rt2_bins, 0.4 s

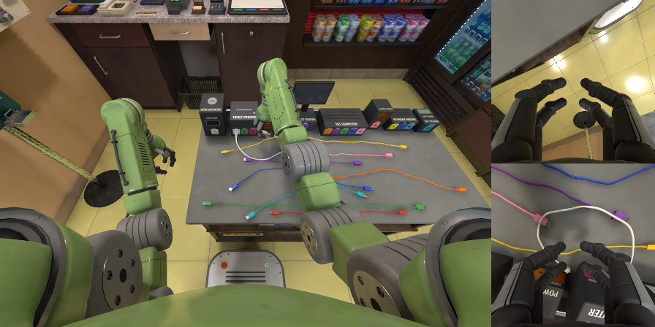R 618 -90 82, -8 -2 -100, -32 95 0, 21, tips 18 -18 147, 18 18 147, -18 19 147, -18 -19 147. L 452 312 80, -2 -3 -100, -87 50 0, 21, tips 18 18 147, 18 -18 146, -18 -18 147, -18 18 147. Base. Head 0 58. Camera 103 1 660, 53 0 -85, 0 -100 0

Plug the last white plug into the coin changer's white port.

0 127 83 124 127 129 153 212 128 128 128 128 128 128 128 128 128 128 128 128 128 128 128 128 128 128 212 128 128 128 128 128 128 128 128 128 128 128 128 128 128 128 128 128
